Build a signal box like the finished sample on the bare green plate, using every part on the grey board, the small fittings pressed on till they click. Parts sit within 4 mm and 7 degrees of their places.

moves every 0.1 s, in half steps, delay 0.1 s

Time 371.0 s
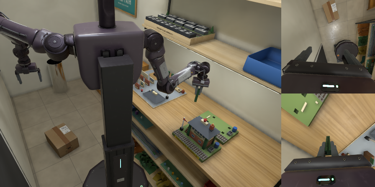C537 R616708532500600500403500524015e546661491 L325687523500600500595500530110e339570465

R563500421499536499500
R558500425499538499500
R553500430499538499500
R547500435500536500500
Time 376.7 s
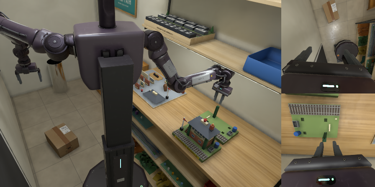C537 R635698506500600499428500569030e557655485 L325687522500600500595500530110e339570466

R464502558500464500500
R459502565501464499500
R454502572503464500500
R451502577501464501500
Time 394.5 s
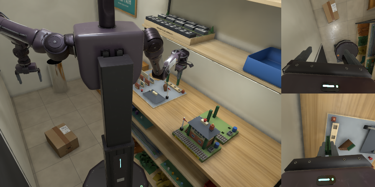C537 R592710591500600500439500421015e539657519 L325687523500600500595500530110e339570465

R564498455500464497500
R563500453500464497500
R563498453500464497500
R562498449500464497500
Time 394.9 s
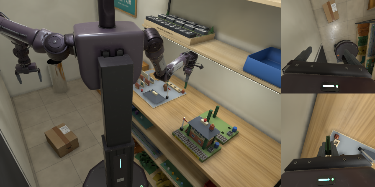C537 R607710581501600501463501407015e544656516 L325687523500600500595500530110e339570465

R560500447501464499500
R557500447500464500500
R556498446499464499500
R555498447500464497500
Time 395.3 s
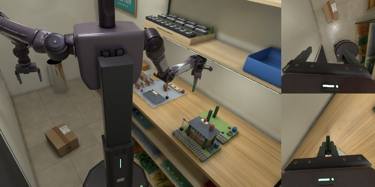C537 R620710570501600501491502400015e548655513 L325687523500600500595500530110e339570465

R553498446499464499500
R552498444499464499500
R551498443499464499500
R546500441499464499500
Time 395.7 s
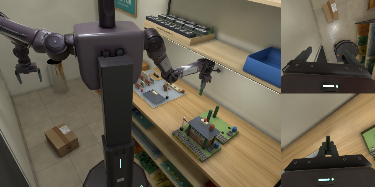C537 R632710558502600502519501402015e554654510 L325687523500600500595500530110e339570465

R546498441499464499500
R545498443499464499500
R544498441499464499500
R541498441499464499500
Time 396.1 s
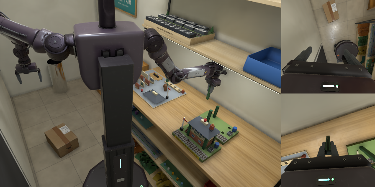C537 R642710546503600501546500411015e560651506 L325687523500600500595500530110e339570465

R538498441499464499500
R535498441499464499500
R534498439499464499500
R531498439497464500500
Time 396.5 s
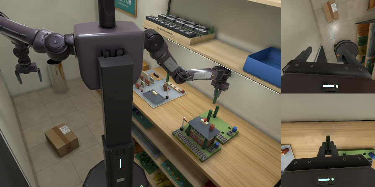C537 R652711531503600501571499430015e566647500 L325687523500600500595500530110e339570465

R528498442497464500500
R525498442500464500500e531474472
R525498442500464500500e530472470
R522498442497464500500
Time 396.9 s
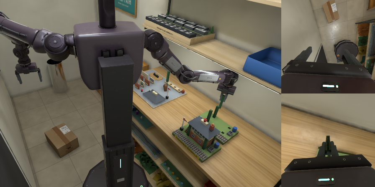C537 R657711520502600501586498450015e573642494 L325687523500600500595500530110e339570466

R518498443497464500500
R515498443500464500500
R512500443500464500500
R511498444500464500500
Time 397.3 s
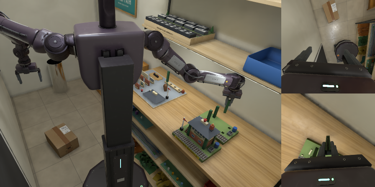C537 R661711508502600501597498476015e577637488 L325687523500600500595500530110e339570466

R508498447499464501500
R505498446499464501500
R504498448499464499500
R499498449500464500500
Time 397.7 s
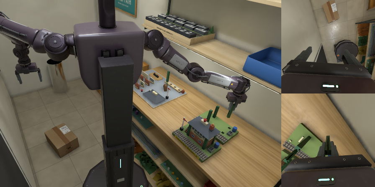C537 R663711495502600500600498507015e580632483 L326687523500600500595500530110e339570466

R494498449499464501500
R491498451499464501500
R489500453500464500500
R486498456500464500500
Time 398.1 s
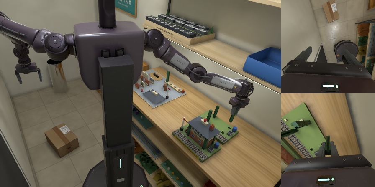C537 R662711486501600500595499532015e580631477 L325687523500600500595500530110e339570466

R482498457500466503500
R483498464500470503500
R484500471501476501500
R488500481500484500500
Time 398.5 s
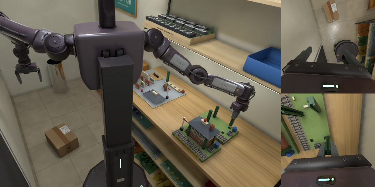C537 R658711477500600500583500556015e579631472 L325687523500600500595500530110e339570466

R492498488500492500500
R496498496500496500500
hold
hold
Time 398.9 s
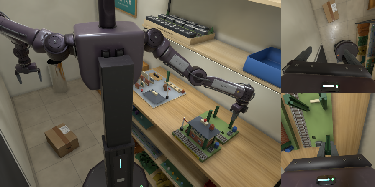C537 R657711476500600500581500559015e579631471 L325687523500600500595500530110e339570466

R500500497
hold
hold
R500500497
R500504497
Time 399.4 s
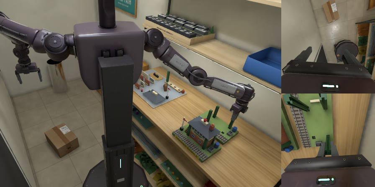C537 R657711476500600500581500559015e579631471 L325687523500600500595500530110e339570466

R500506497
R500504497
hold
hold
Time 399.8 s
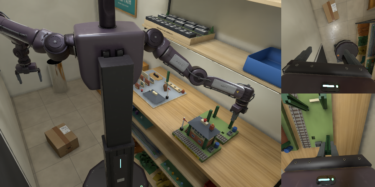C537 R658712475500600500581500559015e579631471 L325687523500600500595500530110e339570466

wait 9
R497500497
hold
hold
hold
R499500499501500499500
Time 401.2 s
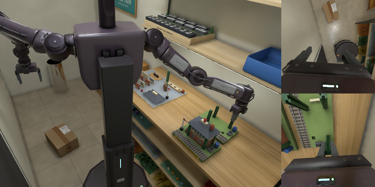C537 R657712475500600500581500559015e579631471 L325687523500600500595500530110e339570466

R499504499
R497506497
R500504497
R500504497
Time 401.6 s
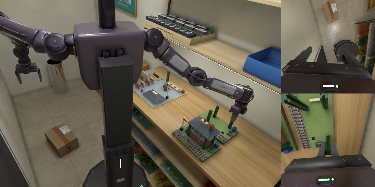C537 R657713475500600500581500559015e578632471 L325687523500600500595500530110e339570466

R500506497
R499512499
R497516497
R499514496
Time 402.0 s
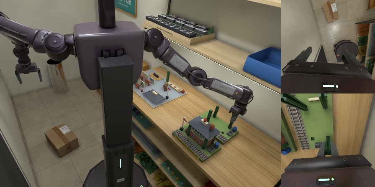C537 R657716475501600501581499559015e578632472 L325687523500600500595500530110e339570466

R499512496
R497506497
hold
hold
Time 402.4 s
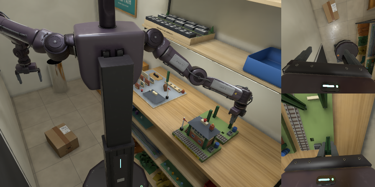C537 R657717475501600501581499559015e579632472 L325687523500600500595500530110e339570466

R497502497499500501522
hold
hold
hold
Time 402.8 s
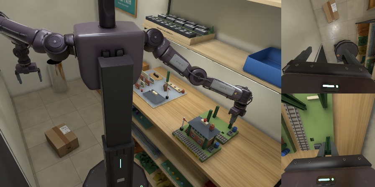C537 R657717476501600500581499559015e579632472 L325687523500600500595500530110e339570466

hold
hold
hold
hold
R500488500
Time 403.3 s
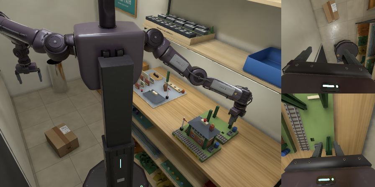C537 R657718475500600500581500559037e579632472 L325687523500600500595500530110e339570466

R497472503501500499500
R489456515502500496500
R477444534500500494500
R465444557500506492500e453566529
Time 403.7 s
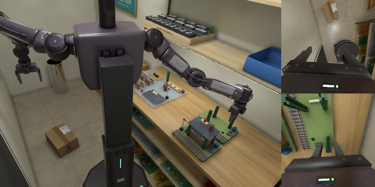C537 R655711478502600500581498559037e575637471 L326687523500600500595500530110e339570466

R457456575502518487500e435586568
R452472587505528487500e425584590
R452484596506532489500e423568587
R455492599507532490500e428552566
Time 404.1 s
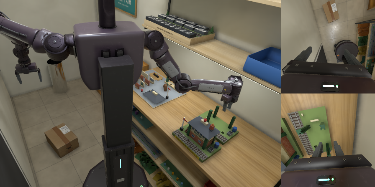C537 R646702496512599501588489546037e559654487 L325687523500600500595500530110e339570466

R458496599510530493500e439538545
R459498600513530493500e448526532
R460498602513530496500
R460500602513528499500
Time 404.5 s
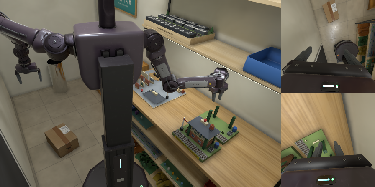C537 R637701518519598505595481523037e547661495 L325687523500600500595500530110e339570466

R460500602513528499500
R459500600513528502500
R458498599513528505500
R457498599511528506500
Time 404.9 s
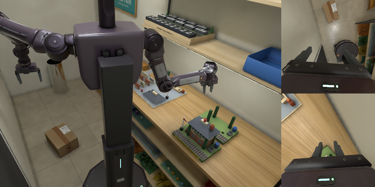C537 R627701541520598509598480500037e541662499 L325687523500600500595500530110e339570466

R457498599511528506500
R456498597511526506500
R453498597511526506500
R450496597510526507500
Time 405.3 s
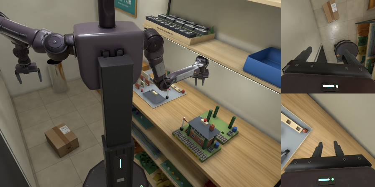C537 R616701566517598513596487474037e540662504 L325687523500600500595500530110e339570465

R448496594510526507500
R445498591510528507500
R441498589508528509500
R438498589508526509500
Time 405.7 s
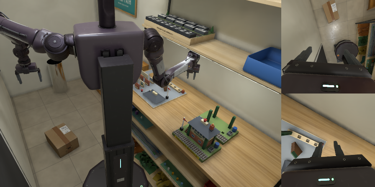C537 R604701587514598516589494454037e539660511 L325687523500600500595500530110e339570465

R435498586508526509500
R431498582507526510500
R427496578504526510500
R423496573500528511500
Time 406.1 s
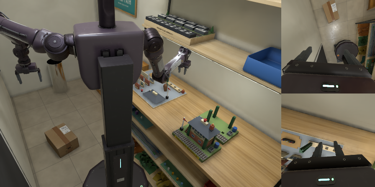C537 R590701604511598517579502439037e537657519 L325687523500600500595500530110e339570465

R419498569495528513500
R415498564492526512500
R413498558490524512500
R417498549488520511500
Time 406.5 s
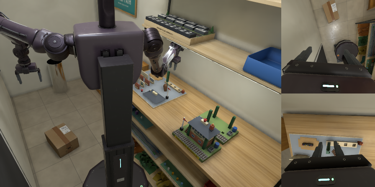C537 R569701621504599509562504422037e534651531 L325687523500600500595500530110e339570465

R429498538488512508500
R442498526490506507500
R460498515493502504500
R477498507
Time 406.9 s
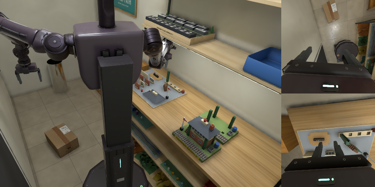C537 R557701628500600501557501418037e531644540 L325687523500600500595500530110e339570465

hold
hold
hold
hold
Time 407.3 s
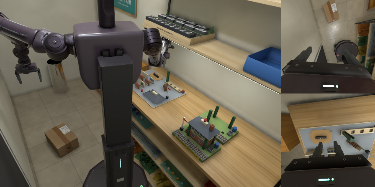C537 R555701628500600501557500418037e531644540 L325687523500600500595500530110e339570465

B496499500
B484495500
B469490500
B459487500
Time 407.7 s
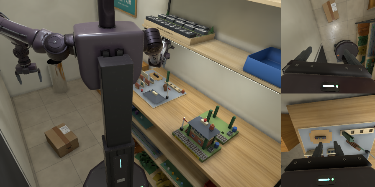C537 R557701626501600500557500418037e535645534 L327688520501600499595500530110e343570458

R511494485501500501500 B458487500
R505498493 B465489500
B479493500
hold
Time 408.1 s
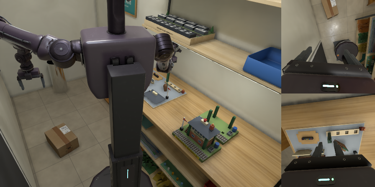C537 R570700608500600501557501418037e544644522 L340686502500600501595500531110e352570446

hold
hold
hold
hold
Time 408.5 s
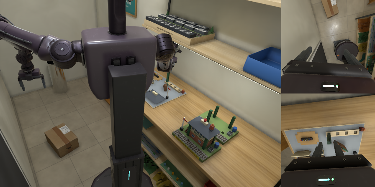C537 R567702612500600500557500418037e544644522 L337688506500600499595500530110e352570447

hold
hold
hold
hold
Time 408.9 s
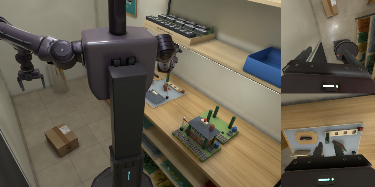C537 R569701609500600501557501418037e544644522 L339687504500600500595500530110e352570446

hold
R502500496
R502502496
R502504496 L503496494
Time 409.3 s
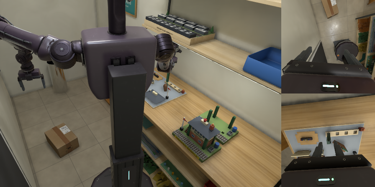C537 R568701610500600500557500418037e544644522 L338687504500600500595500530110e352570446

R501502499
R500502500
hold
hold
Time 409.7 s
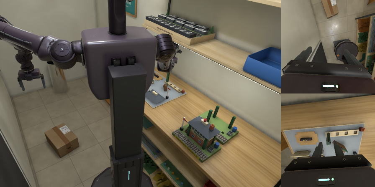C537 R568702611500600500557500418037e544643523 L338687504500600500595500530110e352570446

hold
hold
hold
R502498496
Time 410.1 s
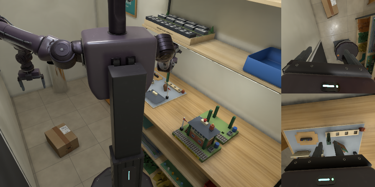C537 R568702610500600501557500418037e544643522 L338687504500600500595500530110e352570446

hold
hold
hold
R500498497500500500493
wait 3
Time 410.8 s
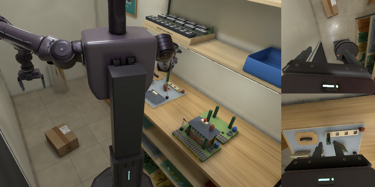C537 R568702610500600500557500418030e544643522 L338687504500600500595500530110e352570446

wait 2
R502506496
R500516494499498501500
R500530494
R500542497500500500500
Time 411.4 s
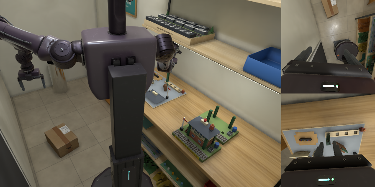C537 R568705610500600500558500418030e544643523 L338687504500600500595500530110e352570446

R500546497
R500538497
R500526497
R502516496
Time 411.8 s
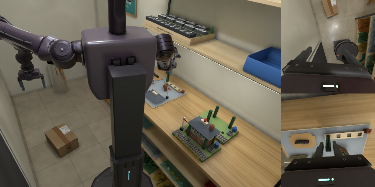C537 R568714610500600499558500418030e545641524 L338687504500600500595500530110e352570446

R502508496
hold
hold
hold
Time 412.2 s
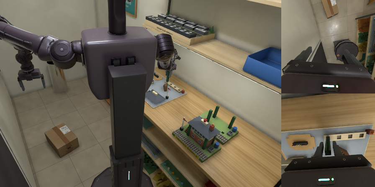C537 R569716610500600500558500418030e545641525 L338687504500600500595500530110e352570446

hold
R499498496500500500470
hold
hold
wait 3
